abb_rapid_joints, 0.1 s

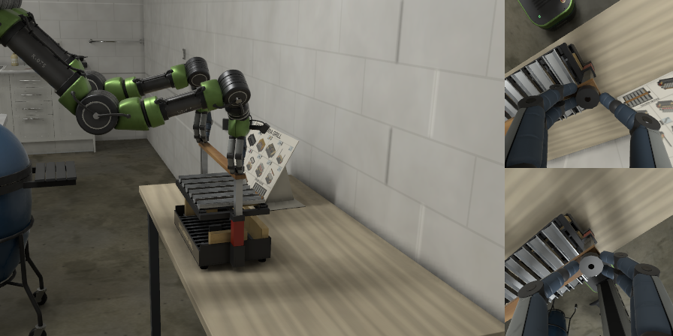R joints 10 37 69 36 -91 116, 704 -266 310, -1 -1 -100, -50 -87 1, 30, tips 0 -22 144, 12 24 146, -12 24 147. L joints -14 38 67 -37 -91 -114, 703 127 311, -1 -1 -100, 54 84 -2, 31, tips 0 24 144, 12 -25 147, -12 -23 146. Torso joints 830. Base. Camera 249 -1731 728, 31 91 -26, 95 -32 2
T_ROB_R: MoveAbsJ [10.0,37.1,69.3,36.5,-90.6,115.6], vmax, fine, tool0;
T_ROB_R: g_MoveTo 29.7;
T_ROB_R: Set_thumb [0.0,-22.5,144.0];
T_ROB_R: Set_index [11.5,24.3,146.2];
T_ROB_R: Set_middle [-11.5,24.4,146.5];
T_ROB_L: MoveAbsJ [-14.4,38.3,67.3,-36.8,-91.0,-113.9], vmax, fine, tool0;
T_ROB_L: g_MoveTo 31.1;
T_ROB_L: Set_thumb [0.0,23.9,144.5];
T_ROB_L: Set_index [11.5,-25.3,146.8];
T_ROB_L: Set_middle [-11.5,-23.3,146.2];
Set_torso [830.5];
Set_base [0.0,0.0,0.0];

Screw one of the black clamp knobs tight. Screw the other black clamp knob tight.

T_ROB_R: MoveAbsJ [10.5,45.2,54.7,40.7,-107.6,84.2], vmax, fine, tool0;
T_ROB_R: Set_thumb [0.0,-21.7,143.8];
T_ROB_R: Set_index [11.5,23.8,146.0];
T_ROB_R: Set_middle [-11.5,24.2,146.4];
T_ROB_L: MoveAbsJ [-14.8,46.5,52.3,-40.3,-107.7,-82.5], vmax, fine, tool0;
T_ROB_L: g_MoveTo 32.3;
T_ROB_L: Set_index [11.5,-24.7,146.7];
T_ROB_L: Set_middle [-11.5,-24.8,146.2];
Set_base [0.1,0.0,0.0];
